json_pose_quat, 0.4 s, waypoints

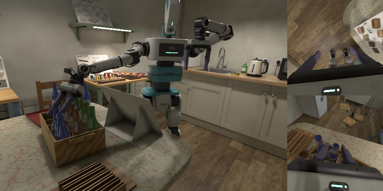R 570 -750 930, 50 -50 -70, -71 -71 0, 52. L 439 37 1129, 0 0 -100, 0 -100 0, 128. Base. Camera 1362 -558 1250, -92 27 -28, 27 96 4
{"right": {"position": [0.570, -0.750, 0.930], "rotation": [0.148, 0.853, -0.354, 0.354], "gripper": 0.052}, "left": {"position": [0.439, 0.037, 1.129], "rotation": [0.000, 1.000, 0.001, 0.000], "gripper": 0.128}, "base": [0.000, 0.000, 0.000]}

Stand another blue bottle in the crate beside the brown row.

{"right": {"position": [0.557, -0.747, 0.977], "rotation": [0.152, 0.847, -0.370, 0.349]}}
